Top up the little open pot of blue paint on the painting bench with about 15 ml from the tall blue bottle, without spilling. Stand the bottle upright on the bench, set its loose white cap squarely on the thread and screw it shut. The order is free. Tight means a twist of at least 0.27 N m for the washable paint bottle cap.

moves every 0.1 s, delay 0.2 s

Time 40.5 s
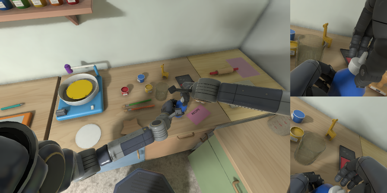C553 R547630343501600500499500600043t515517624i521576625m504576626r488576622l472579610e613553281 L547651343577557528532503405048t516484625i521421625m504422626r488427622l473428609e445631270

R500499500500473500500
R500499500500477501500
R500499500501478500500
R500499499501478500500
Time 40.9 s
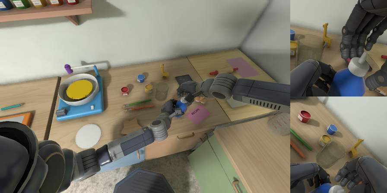C553 R547630343501600499453501588043t515517624i521576625m504576626r488576622l472579610e616547276 L547651343577557528532503405048t516484625i521421625m504422626r488427622l473428609e445631270

R500500499500476500500
R500500499500472500500
R499499499500469500500
R499499499500467500500e492525511
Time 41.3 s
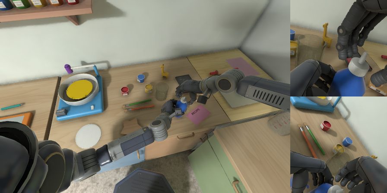C552 R548630343500600500426500568043t515517624i521576625m504576626r488576622l472579610e618554273 L547651343577557528532503405048t516484625i521421625m504422626r488427622l473428609e445631270

R499500499500470500500
R499500499500478500500
R499500499500487500500
hold
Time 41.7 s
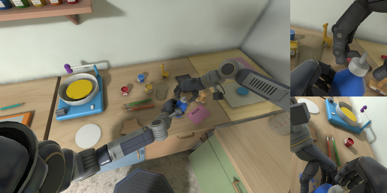C553 R548629343500600500404500527043t515517624i521576625m504576626r488576622l472579610e616565276 L547650343577557528532503405048t516484625i521421625m504422626r488427622l473428609e445631270

hold
R500499499501500499500
hold
hold
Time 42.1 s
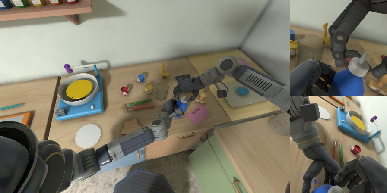C553 R548629343499600500401499516043t515517624i521576625m504576626r488576622l472579610e615567278 L547650343577557528532503405048t516484625i521421625m504422626r488427622l473428609e445631270

hold
hold
hold
hold
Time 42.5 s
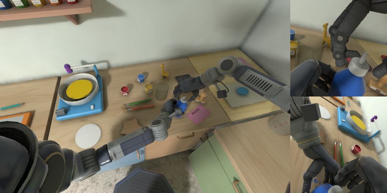C553 R548629343500600500401500516043t515517624i521576625m504576626r488576622l472579610e615567278 L547650343577557528532503405048t516484625i521421625m504422626r488427622l473428609e445631270

Rt500505500i500495500m500494500r500495500l501497500
hold
Rt500505500m500494500r500495500l500497500
Rt500504500i500496500m500494500r500495500l500497500
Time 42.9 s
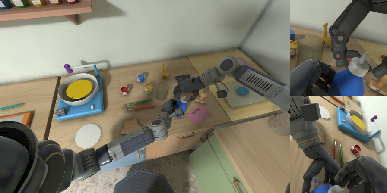C553 R548629343500600500401500516038t515520624i521573625m504573626r488574622l472577610e615567278 L547650343577557528532503405048t516484625i521421625m504422626r488427622l473428609e445631270

Rt500504500i500496500m500494500r500495500l500497500
Rt500504500i500496500m500494500r500495500l500496500
Rt500504500i500496500m500497499r500495500l500496500
Rt500499500i500496500m500500499r500494500l500496500
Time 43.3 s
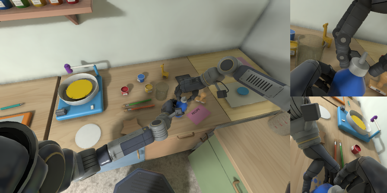C553 R548629343500600500401500516027t515525624i521568625m504565626r488567622l472573610e615567278 L547650343577557528532503405048t516484625i521421625m504422626r488427622l473428609e445631270

Ri500496500r500494500l500495500
Rt501516496i500493498m500494498l500492500
Rt503530490i499487495m500490497
Rt502527491
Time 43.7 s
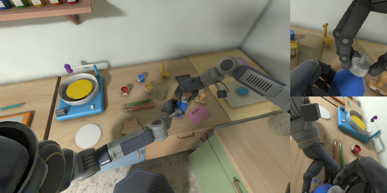C553 R548629343500600500401500516026t515524624i521565626m504565625r488561622l472568610e615567278 L547650343577557528532503405048t516484625i521421625m504422626r488427622l473428609e445631270

Rt503529489i499485495m501489496
Rt502528489i499484495
Rt502529489i499483495m501488496l500499500
hold
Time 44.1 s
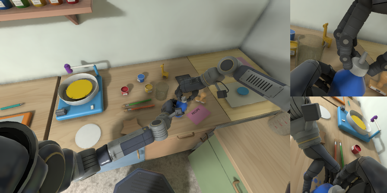C553 R548629343500600500401500516021t516529624i521565625m503565626r488559622l472562610e615567278 L547650343577557528532503405048t516484625i521421625m504422626r488427622l473428609e445631270

hold
hold
R499500500500502500500
R499500500500505500500
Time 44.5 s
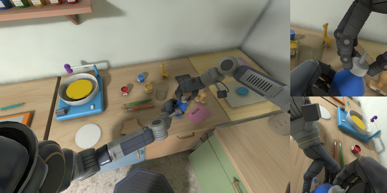C553 R548629343500600500401500516021t516529624i521564625m503565626r488559622l472561610e615567278 L547650343577557528532503405048t516484625i521421625m504422626r488427622l473428609e445631270

R499500500500512500500t502531488i499483494m501487495
R499500500500522500500t502535485i499481492m501486494e508488490
R499500499500528500500t502534485
R499500499500530500500t502535485i499481493e506474494
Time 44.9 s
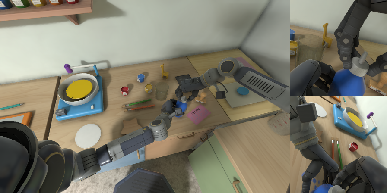C553 R548629343500600500403500525021t516529624i521564625m503564626r488559622l472561610e616566276 L547650343577557528532503405048t516484625i521421625m504422626r488427622l473428609e445631270

R499500500500529500500t502529489i499485495m501487495
R499500500500526500500
R499500500500523500500e491465508
R499500500500520500500t504529489
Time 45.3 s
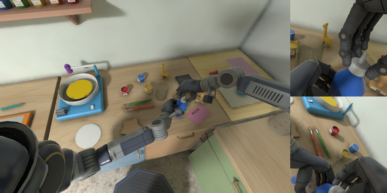C552 R548629343500600500423500563020t514529624i522564625m503564626r488559622l472561610e618555273 L547650343577557528532503405048t516484625i521421625m504422626r488427622l473428609e445631270

R499500500499519500500
R499500500499519500500t504531487i498484494m501487494
R499500499500521500500t504529489i498485495
R499500499500524500500e498509506
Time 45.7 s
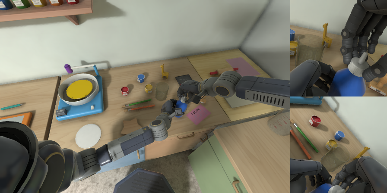C552 R548630343500600500446500584020t514529624i522564625m503564626r488559622l472561610e615542276 L547651343577557528532503405048t516484625i521421625m504422626r488427622l473428609e445631270

R499501500500528500500m502487495
R500500501500533500500t504533486i498482493m502486494e493518514
R500500500500537500500t505537483i498480492m502485493
R499500500500538500500t505540480i498478491m501483493e481512524
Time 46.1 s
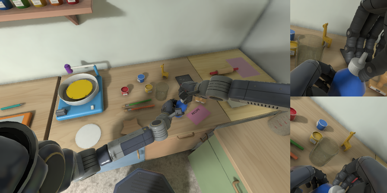C553 R547630343500600500479500598020t515529624i522564625m503564625r488559622l472561610e613545279 L547650343577557528532503405048t516484625i521421625m504422626r488427622l473428609e445631270

R499500500500537500500
R500500500500534500500t506536484i500481493m501484493 L499500500500499500500
R501500500500530499500t508540481i500478492m501482492e479508520
R501500499500526499500t511540481
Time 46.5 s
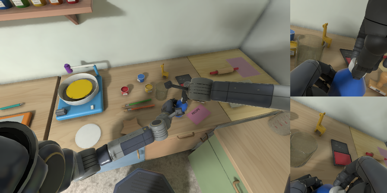C553 R547629344500600500533500594020t512529624i520564625m503565626r488559622l472561610e606550288 L547650343577557527531503405048t516484625i521421625m504422626r488427622l473428609e445631270

R500500499500524500500i499480492 L498501500
R500501499499523500500t515540481i499480492e484507512 Lt501463489m499513496r501505499
R500500499499519500500
R500500499500513500500
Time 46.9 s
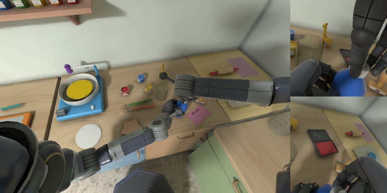C553 R547630344500600501568499573019t508530623i521562625m503566626r488559622l472561610e598555295 L547650343577557527531503405048t515484625i522421625m504422626r488426622l473428609e446631270

R501500499500507500500t517540480m501481491
hold
Rt520540480i499481492m501480491
hold
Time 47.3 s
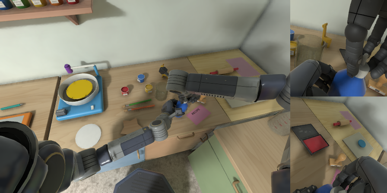C553 R548630344500600501581500558019t506530623i521562625m503566626r488559622l472561610e594557298 L547650343577557527531503405048t515484624i522421625m503422626r488426622l473428609e446631270

Lt503463489
R500500499t520541479
hold
R500500499500503500500t521541479
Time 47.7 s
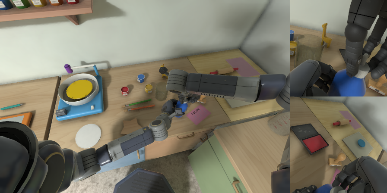C553 R548630344500600501581500558019t507529623i522562625m503566626r488559622l472561610e594557298 L547650343577557527531503405048t515484624i522421625m503422626r489426622l473428609e446631270

R500500499500506500500
R500500499499509500500
R500500499499512500500t522541478
R500500499500512500500
